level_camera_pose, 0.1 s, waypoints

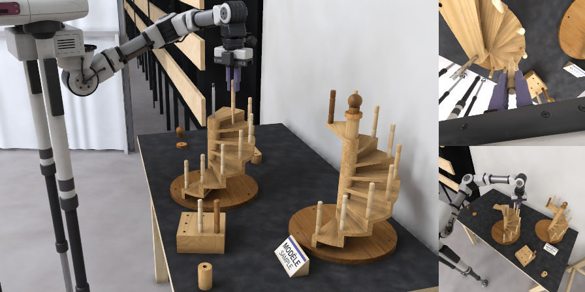R 42 356 1425, 0 100 0, 85 -1 -53, 12. Base. Camera 746, 0 36 93, 100 0 0
R511589606500600500585499447012 B500500500

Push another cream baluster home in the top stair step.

R512588615500600500585500447000
